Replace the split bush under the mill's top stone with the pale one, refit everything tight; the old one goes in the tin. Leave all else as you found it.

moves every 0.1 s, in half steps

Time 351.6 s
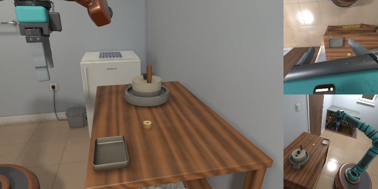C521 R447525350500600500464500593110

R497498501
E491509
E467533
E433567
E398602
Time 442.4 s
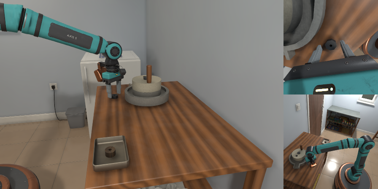C521 R461590479500600500445500417060

hold
hold
hold
R499498498500500500460
R499498498500500500460
R499498498500500500460
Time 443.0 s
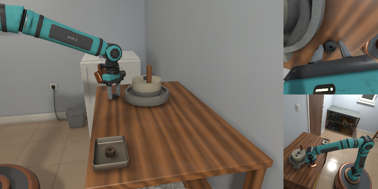C521 R461592479500600500445500417039

R499498498500500500461
R499496498
R499492498
R500480500500498500500
R504450499500492500500
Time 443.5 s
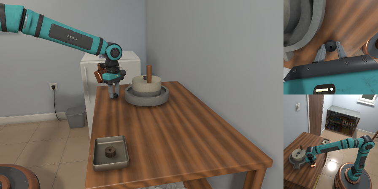C521 R461591479500600500445500416034

R509418499500482500500
R522394498500470500500
R537388499500462500500
R555398500500456500500
R566412501500454500500
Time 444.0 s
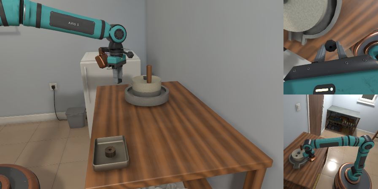C521 R467571479500600500465500406034

R575428500500454500500
R581438499500454500500
R588446499500454500500
R597452502500454498500
R608462502500456498500
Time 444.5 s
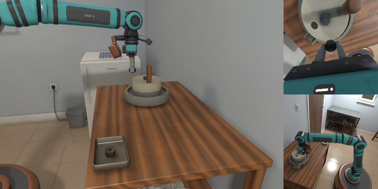C521 R488556480500600500504500400034

R612476500500458498500
R590502500500468500500
R559526500500478500500
R527526499
hold
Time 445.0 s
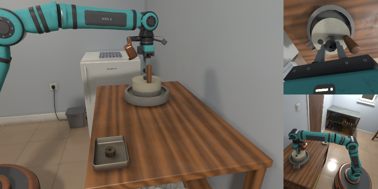C521 R504558480500600500523500403034

hold
hold
R498500500
hold
R498504500
R498514500
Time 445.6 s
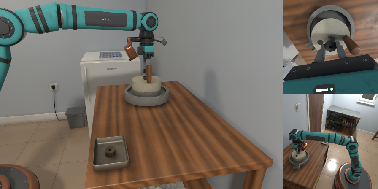C521 R504559480500600500523500403034

R498522500
R498524500
R498516500
hold
hold
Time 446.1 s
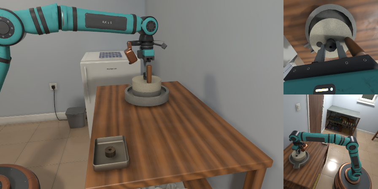C521 R504563480500600500523500403034

R498500500500544500500
R498500500500586500500
R498502500500620500500
R498502498500626500500
R498500498500628500500
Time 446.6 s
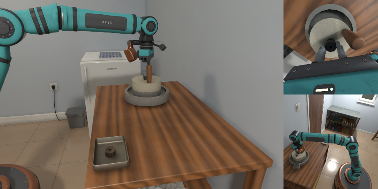C521 R504563480500600500463500407034

R499500498500628500500
R499500498500628500500
R499500499500628500500
R498500499500628500500
R498502499500628500500
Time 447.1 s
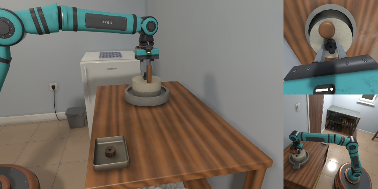C521 R504563480500600500402500479034

R498502500500628500500
R498502498500628500500
R498500498500628500500
R497500499500628500500
R497500499500628500500
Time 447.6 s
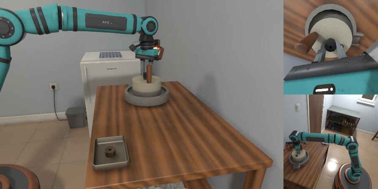C521 R504563480500600500428500570034

R499500499500628500500
R498500499500628500500
R498500499500628500500
R498500500500628500500
R498502500500628500500
